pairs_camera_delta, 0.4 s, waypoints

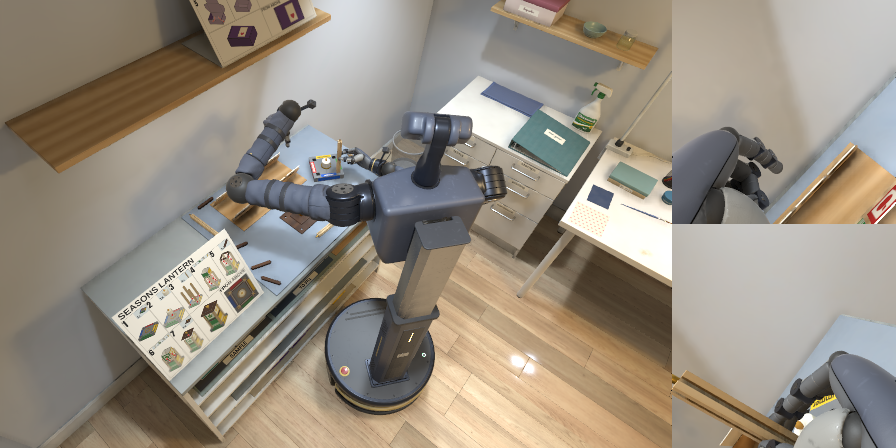R 20 -291 1854, -97 14 -19, -23 -75 63, 10, tips 19 32 125, 20 56 126, 9 57 125, -10 43 56, -22 42 51. L -211 -330 1618, -4 60 80, 60 65 -46, 54, tips 15 1 124, 15 -94 125, 6 -43 75, -10 -40 66, -21 -39 60. Base. Camera 1415, 4 -61 -79

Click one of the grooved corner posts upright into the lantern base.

R: position x=+1 y=-4 z=-4 rotation rx=-0.5 ry=+0.8 rz=-0.5 grip=-10 thumb thumb_x=-3 thumb_y=+14 thumb_z=-4 index index_x=+2 index_y=-9 index_z=-3 middle middle_x=-3 middle_y=-6 middle_z=-3 ring ring_x=+0 ring_y=+0 ring_z=+0 little little_x=+0 little_y=+0 little_z=+0 | L: position x=-1 y=-1 z=+2 rotation rx=-0.1 ry=+0.0 rz=+0.0 grip=-1 thumb thumb_x=+0 thumb_y=+0 thumb_z=+0 index index_x=+0 index_y=+0 index_z=+0 middle middle_x=+0 middle_y=+0 middle_z=-1 ring ring_x=+0 ring_y=+0 ring_z=+0 little little_x=+0 little_y=+0 little_z=+0 | base forward=+0 left=+0 turn_left=+0.0
